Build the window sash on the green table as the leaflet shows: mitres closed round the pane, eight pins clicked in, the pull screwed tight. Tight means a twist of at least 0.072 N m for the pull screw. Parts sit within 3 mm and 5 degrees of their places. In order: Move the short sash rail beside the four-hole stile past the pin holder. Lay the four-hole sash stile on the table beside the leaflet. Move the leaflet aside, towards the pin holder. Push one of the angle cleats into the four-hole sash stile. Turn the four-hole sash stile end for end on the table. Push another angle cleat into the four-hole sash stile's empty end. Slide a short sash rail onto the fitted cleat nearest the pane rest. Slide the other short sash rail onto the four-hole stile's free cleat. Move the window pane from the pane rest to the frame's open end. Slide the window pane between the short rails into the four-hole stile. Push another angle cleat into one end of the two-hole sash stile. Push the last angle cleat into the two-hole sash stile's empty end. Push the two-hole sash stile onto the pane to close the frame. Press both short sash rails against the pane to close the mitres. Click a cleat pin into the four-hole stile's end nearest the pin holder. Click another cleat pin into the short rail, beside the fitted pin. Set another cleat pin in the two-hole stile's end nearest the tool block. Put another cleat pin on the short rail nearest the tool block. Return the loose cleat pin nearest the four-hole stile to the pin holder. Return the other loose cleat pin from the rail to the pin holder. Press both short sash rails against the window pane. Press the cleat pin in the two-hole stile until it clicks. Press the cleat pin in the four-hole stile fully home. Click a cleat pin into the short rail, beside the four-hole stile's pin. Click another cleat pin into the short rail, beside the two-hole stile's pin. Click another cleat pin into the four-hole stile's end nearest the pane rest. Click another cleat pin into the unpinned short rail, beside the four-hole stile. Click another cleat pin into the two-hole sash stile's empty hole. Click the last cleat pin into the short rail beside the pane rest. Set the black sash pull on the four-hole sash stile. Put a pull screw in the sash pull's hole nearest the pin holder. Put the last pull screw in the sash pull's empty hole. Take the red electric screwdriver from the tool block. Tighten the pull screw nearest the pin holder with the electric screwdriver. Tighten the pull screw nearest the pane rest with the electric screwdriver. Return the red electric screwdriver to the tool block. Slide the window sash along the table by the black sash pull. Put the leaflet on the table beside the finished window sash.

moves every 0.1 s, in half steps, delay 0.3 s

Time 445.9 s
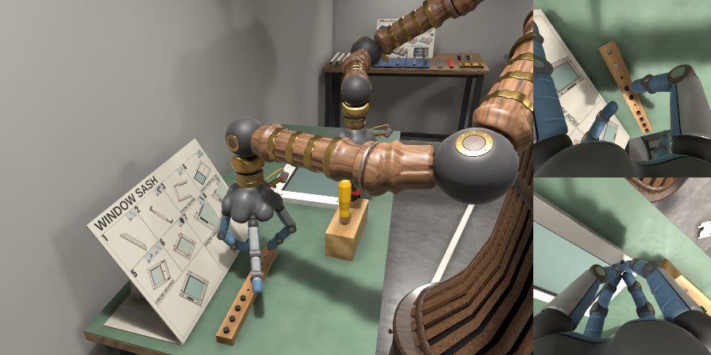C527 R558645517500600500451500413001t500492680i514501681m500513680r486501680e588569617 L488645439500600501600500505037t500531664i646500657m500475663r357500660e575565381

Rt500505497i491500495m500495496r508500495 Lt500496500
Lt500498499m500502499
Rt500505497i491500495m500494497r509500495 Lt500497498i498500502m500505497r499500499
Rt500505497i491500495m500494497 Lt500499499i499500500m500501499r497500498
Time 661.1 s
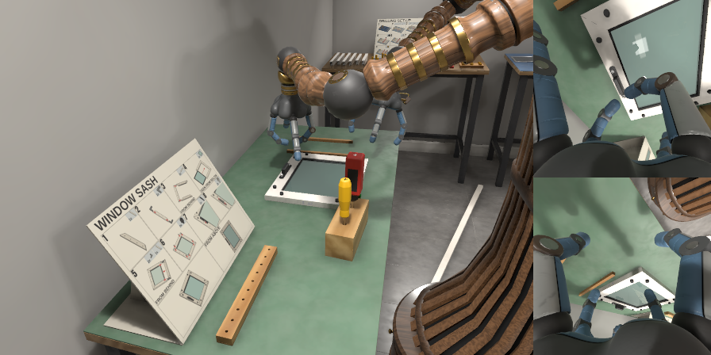C527 R596642605473595486472478407149t500416679i585500679m500584679r416500679e688535677 L517631568499600501600501508018t500519663i645500659m500481663r354500658e545563468

hold
hold
hold
Lt500501500m500499500
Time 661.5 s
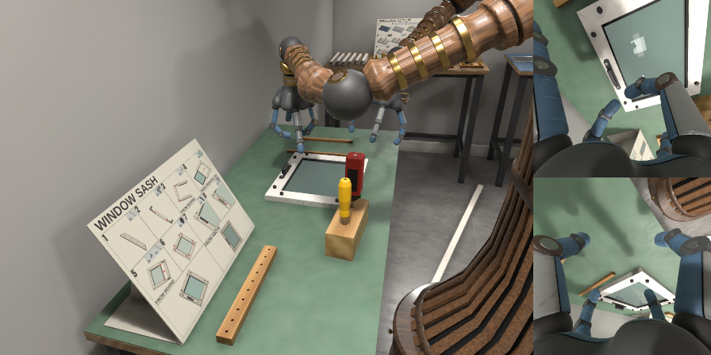C527 R596642605473595486472478407149t500416679i585500679m500584679r416500679e688535677 L518624564499600500600501508018t500519663i645500659m500481663r354500658e544561462

L502498496t500511508i497500502m500489508r505500504
Lt500535518i485500511m500465518r516500512
Lt500565520i474500516m500430519r528500518
Lt500570509i478500512m500426508r530500516
Lt500551498i483500507m500447498
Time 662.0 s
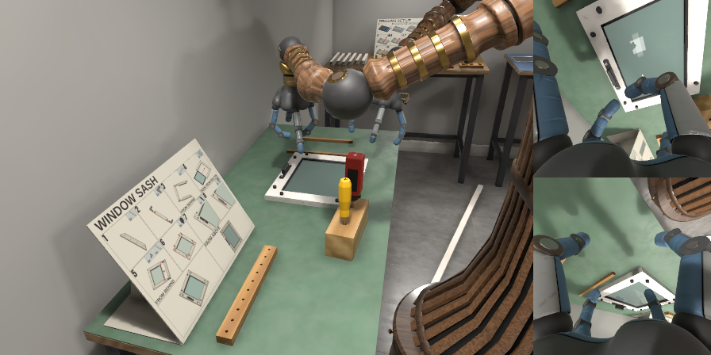C527 R596642605473595486472478407149t500416679i585500679m500584679r416500679e688535677 L518625564500600500600500508024t500522665i643500660m500479665r355500658e544561462

Lt500528494i490500503m500472494r511500504
hold
hold
hold
